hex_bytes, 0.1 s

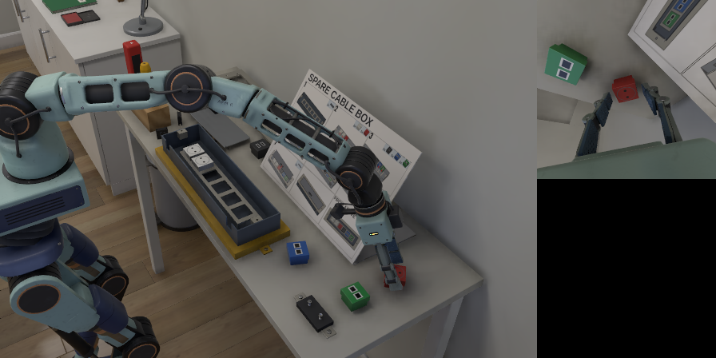R 274 932 825, 38 92 -8, 21 0 98, 67. Base. Camera 974, 0 64 77, 100 0 0

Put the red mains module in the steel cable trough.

800800800800800800CE3800800800
